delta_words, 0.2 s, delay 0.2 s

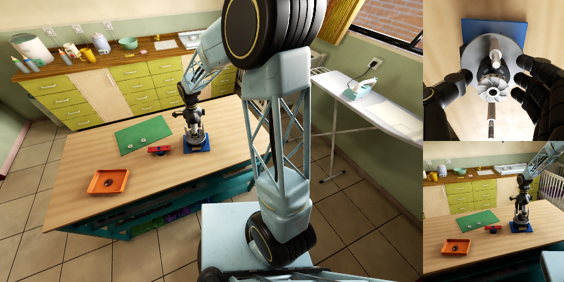R -99 656 580, 0 100 0, -12 0 99, 65, tips 0 -45 176, 30 43 178, 0 43 178, -30 42 178. Camera 783, 0 79 61, 100 0 0

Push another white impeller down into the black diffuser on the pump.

R up 38 close 8t500505500i500495500m500495500r500495500
